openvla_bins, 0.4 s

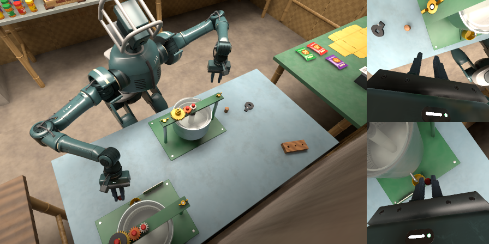R -268 318 858, 4 89 45, -99 10 -12, 17. L 179 -233 1131, -5 55 84, -100 -5 -2, 29. Base. Camera 1061, 5 -55 -84

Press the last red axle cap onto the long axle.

173 50 138 129 131 132 0 128 128 128 128 128 128 66 128 128 128
